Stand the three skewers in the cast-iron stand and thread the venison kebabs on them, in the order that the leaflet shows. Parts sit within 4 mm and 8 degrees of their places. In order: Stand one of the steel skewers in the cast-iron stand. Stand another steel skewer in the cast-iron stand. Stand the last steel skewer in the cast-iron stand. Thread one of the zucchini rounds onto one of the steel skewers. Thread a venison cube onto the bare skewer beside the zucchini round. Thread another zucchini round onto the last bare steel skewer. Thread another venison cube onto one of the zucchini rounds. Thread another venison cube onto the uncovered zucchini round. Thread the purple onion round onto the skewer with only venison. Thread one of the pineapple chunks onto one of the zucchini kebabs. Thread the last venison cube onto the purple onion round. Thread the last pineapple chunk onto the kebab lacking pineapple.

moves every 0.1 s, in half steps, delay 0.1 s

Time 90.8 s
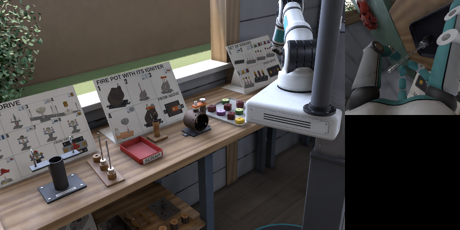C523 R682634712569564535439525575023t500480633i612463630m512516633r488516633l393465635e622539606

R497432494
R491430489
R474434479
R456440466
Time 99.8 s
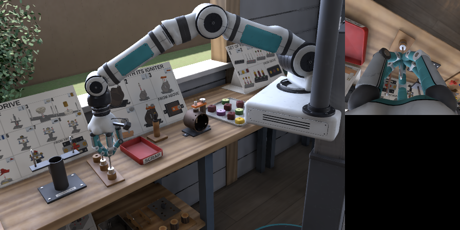C523 R434636497500600500401500484003t500489644i509498643m505507643r494507643l491497643e527532512

Rt500506496i491503493m494493494r505493494l510503493
R504498500t500515489i478507482m486482483r513482483l522507483
Rt500520485i472508476m484478476r517478477l527509477
Rt500518487i474508478m484480479r516480479
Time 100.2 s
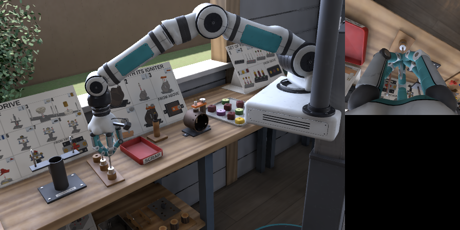C523 R434636497500600500401500484000t500490643i508498642m504505642r495505641l492497642e527532512

hold
hold
Rl525508479
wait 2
R502466502
R506432503
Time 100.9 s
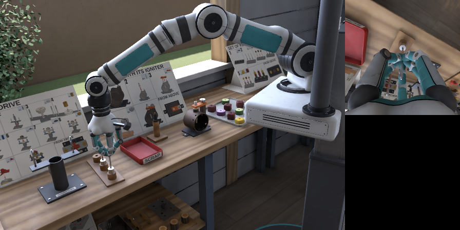C523 R434636497500600500401500484000t500491642i508498642m504505642r496505641l492498642e527532512

R517402512500502500500
R533390525500504500500
R548392541500506500500
R562404554500508500500
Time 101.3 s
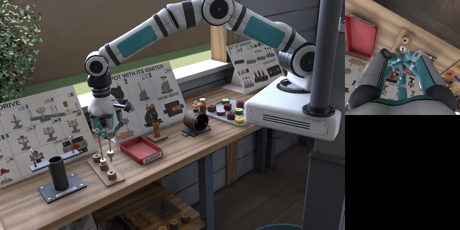C523 R437617500499600500401499486000t500491643i508498642m504505642r496505641l492497642e533520514

R575422565500510500500
R584440572500512498500
R590454577500514498500
R592464579500514498500
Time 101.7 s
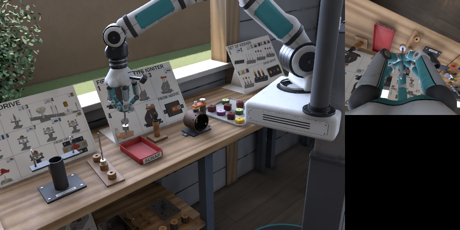C523 R453600513499600499400499493000t500491643i508498642m504505642r496505641l492497642e549502521

R595472581502516498500
R595478583502518498500
R597484583500520498500
R597488585500520498500
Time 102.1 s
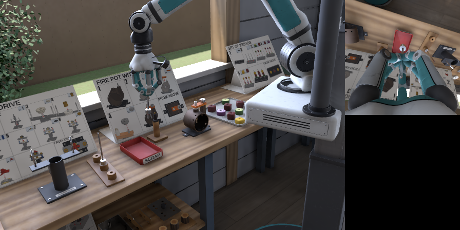C523 R473594531499600500400499505000t500491643i508498642m504505642r496505641l492497642e567490527

R597492585502522500500t500517488i474508478m486479479r514480480
R597494585502524500500
R597496583502526498500
R597498583500528498500
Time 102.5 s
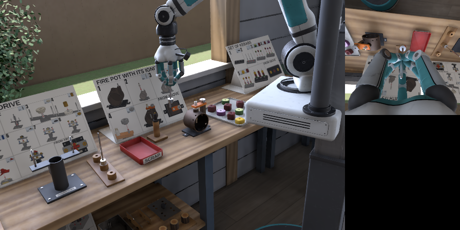C523 R494592549499600499402499522000t500491643i508498642m504505642r496505641l492497642e584484530

R597500585500530498500
R597502585502532498500
R595504585502534498500
R595506585502536498500
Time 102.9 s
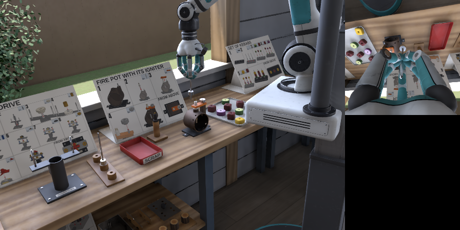C523 R515592567499600499410500543000t500491643i508498642m504505642r496505641l492497642e597482529

R597506585502536500500
R597508585502536500500
R595510585502538498500
R595510585502540498500
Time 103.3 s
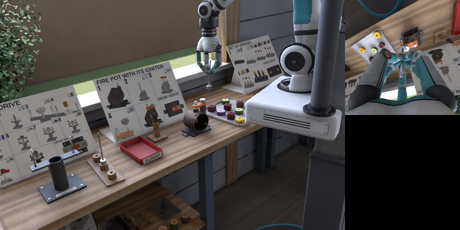C523 R536594585499600499425499566000t500491643i508498642m504506642r496505641l492497642e603481527

R595510585502538498500
R595512585500538498500
R595514587500538498500
R595514587502536498500i474508477m487479479r514479479
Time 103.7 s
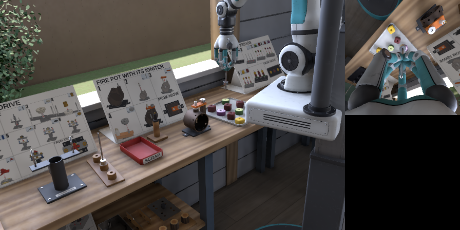C523 R556597603499600499447500585000t500491643i508498642m504505642r495505641l492497642e603482530

R597514585502534498500
R597516585502534498500
R595518585502532498500
R595518585502530498500
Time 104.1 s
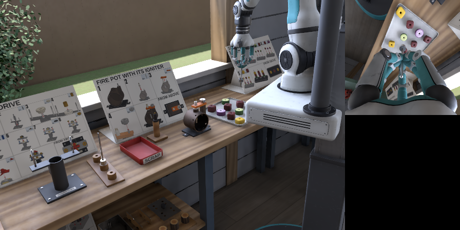C523 R577600622499600499472500596000t500491643i508498642m504505642r495505641l492497642e602483540

R595518585502528498500
R595520583502526498500
R595520583502524498500
R595520583502524500500
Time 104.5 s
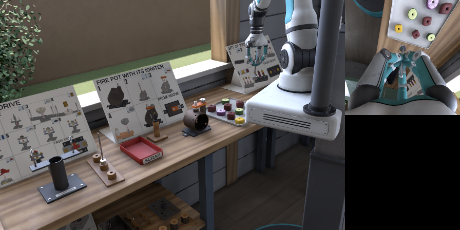C523 R598604640499600499493501600000t500491643i508498642m504505642r495505641l492497642e604487555

R595522583502522500500
R595522583502520498500
R595522583502518498500
R595524583502516498500
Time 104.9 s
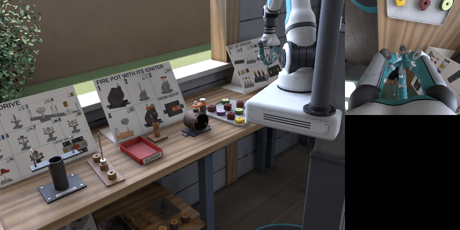C523 R618609658499600500509501600000t500491643i508498642m504505642r495505641l492497642e611495571

R595526583502516498500i473507477m488478480l524509480
R593526581502516500500
R592526579502514500500
R592528579502512498500
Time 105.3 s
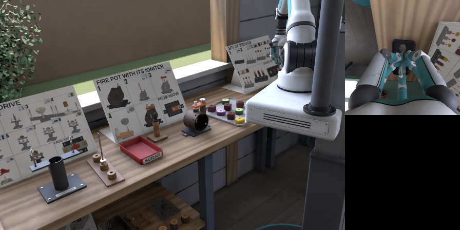C523 R639615676499600500522501598000t500491643i508498642m504505642r495505641l492497642e620508586

R584530572502510498500
R575530567502510500500
R566526558502508500500
R557522549502506498500
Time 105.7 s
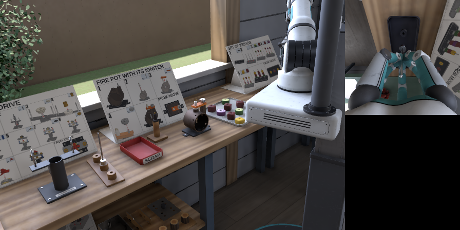C523 R658621693499600500530501595000t500490643i508498642m504505642r495505641l492497642e629529600

R537514530
R513506511502502500500
hold
hold
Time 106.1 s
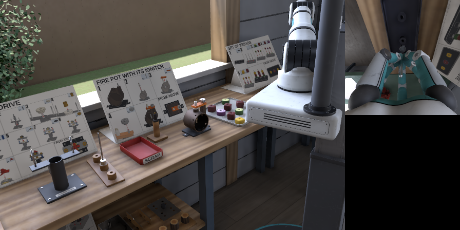C523 R666625700499600500533500594000t500490643i508498642m504505642r495505641l492497642e634544605

hold
hold
hold
R499498494
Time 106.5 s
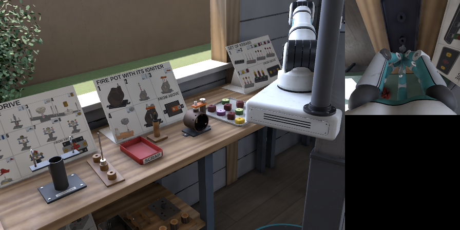C523 R666625700500600500533500594000t500490643i508498642m504505642r495505641l492497642e634544605

hold
hold
hold
R498508500496500502500
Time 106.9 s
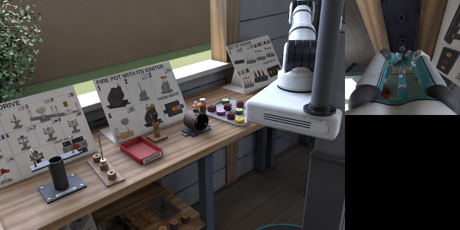C523 R666625700500600500533500594000t500490643i508498642m504505642r495505641l492497642e634543604

R498516500492500505500
R498516496492500505500
R497510494496500504500
R497508494
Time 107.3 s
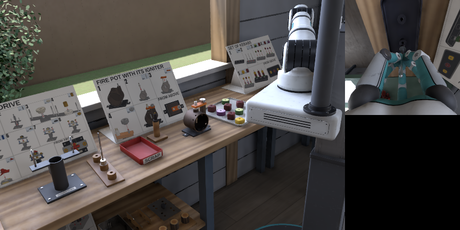C523 R666628700497600496533505594000t500490643i508498642m504505642r496505641l492497642e635551607

R500508496
R500508498
R500508498
R500514498498500500500
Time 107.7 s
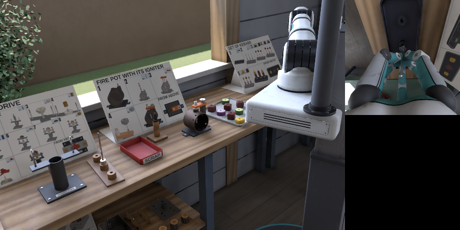C523 R666630700496600496533506594000t500490643i508498642m504505642r496505641l492497642e635553607

R500518498
R500518498
R500512498t501517487i473507476m489479480r513479478
R500508496
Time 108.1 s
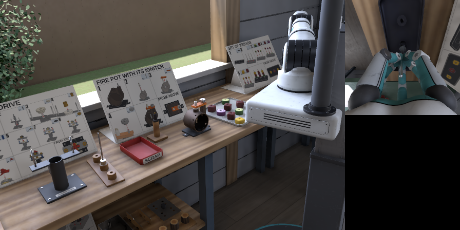C523 R666634700496600494533507594000t500490643i508498642m504505642r496505641l492497642e635558608

hold
R500498498
hold
hold
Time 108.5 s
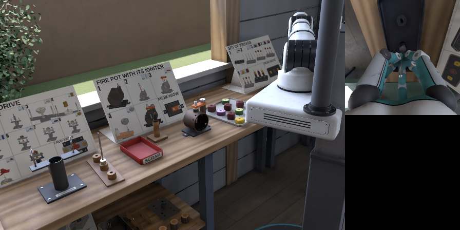C523 R666636700496600495533507594000t500490643i508498642m504505642r495505641l492497642e635559608

hold
R500498496t500509494i485503489m494489491r507488490l513505491
Rt500500501i499500500m499500500r500499500l501500500
R500496496t500499500i501500500m501500500r500501500l499500500
Rm501500500r500501500
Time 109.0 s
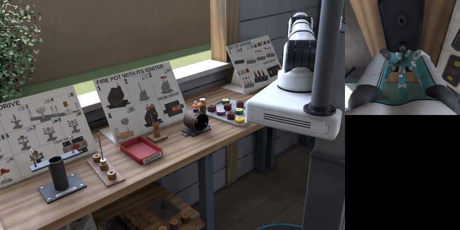C523 R666636700496600495533507594001t500489643i509497643m504506642r495505641l492497643e635560608

Rt500500499i500500499m501500499r500500499l500500499
Rt500499499i500500499m501500499r500500499l500500499
Ri501500499m501501499r499501499l499500499
Rt500499499r500501499l498500499
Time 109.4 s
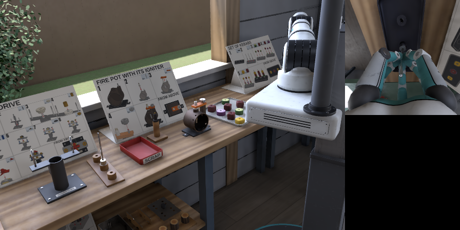C523 R666636700496600495533507594004t500488643i510497643m506507642r494507642l490496643e635559608

Ri501500500m500501500
Rt500500501i503499501m500502501r500501501l498499501
Rt500497502i505498502m503505503r498504503l495499503
Rt500496503i506498503m504506504r497506505l494498504
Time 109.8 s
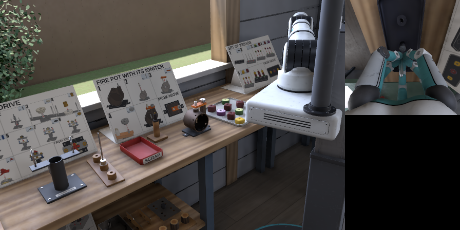C523 R666636700496600495533507594006t500486643i512497643m506508642r494508641l488496642e635559608

Rt500495502i505498503m504505503r496506504l494499503
Rt500496502i504499502m503504502r497505503l496499502
Rr498503501
R500482496
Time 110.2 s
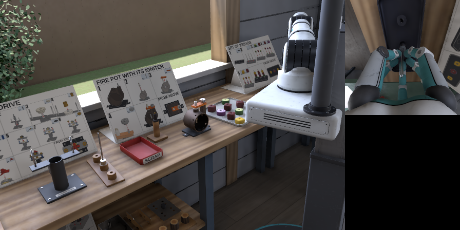C523 R666636700496600495533507594019t500482646i518495646m510514646r490514646l482495646e635559608

R497460494502500500500r499501500
R497466494r499501500
hold
hold
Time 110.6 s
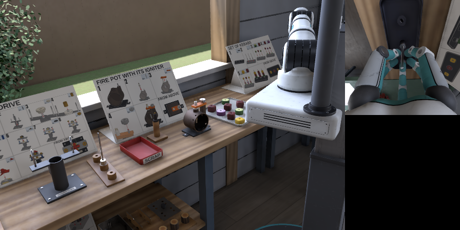C523 R665630700496600495533506594022t500480647i519494646m511515646r489516646l481494646e635554607

Rm501501501
R500496496
R500496496
R500482498504500498500
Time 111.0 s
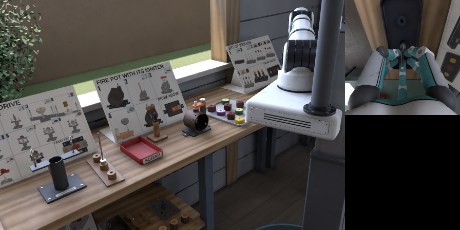C523 R665630700496600495533506594023t500480647i519494646m511516647r489516646l481494646e635554607

R502458498512500495500
R497442492517498492500
R482450480517496492500
R469462471515496492500
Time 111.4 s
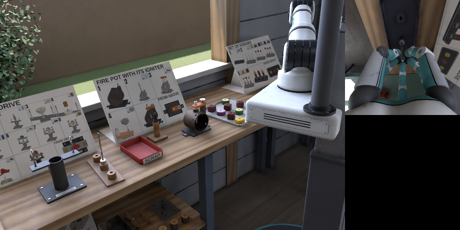C523 R666623700499600503532498595024t500480647i519494646m512516647r489516646l481494646e633539603

R465466469513496493500
R454472460514494495500
R438480448514492497500
R428486439516492496500
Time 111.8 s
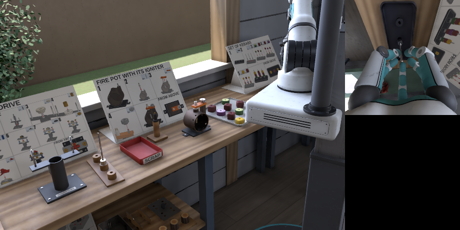C523 R658616693504599514528485595024t500480647i519494646m512516647r489516646l481494646e627518593

R415490432516490496500
R406492423518486496500
R403494419520484496500
R403496417518484498500
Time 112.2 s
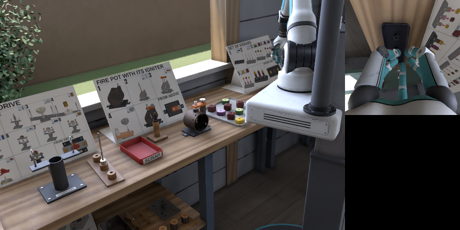C523 R639614680506596528519472594024t500480647i519494646m512516647r489516646l481494646e617500577

R401498417516484498500
R401498419516482498500
R403496419514480501500
R404496421508478501500
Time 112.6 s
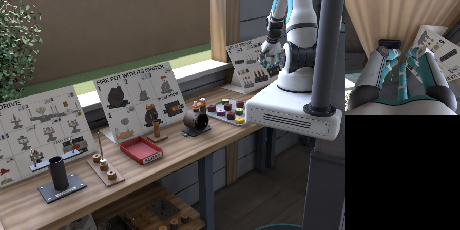C523 R617613662504591542507458591024t500480647i519494646m512516647r489516646l481494646e609489560

R404498423502478500500
R404498423496476500500
R402498423492474501500
R402498425490474499500
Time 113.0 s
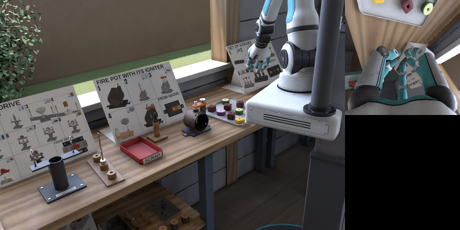C523 R596613645497589545491455589024t500480647i519494646m512516647r489516646l481494646e604484546

R402498425490472499500
R402498425488470499500
R402498423488468499500
R402498423490466497500
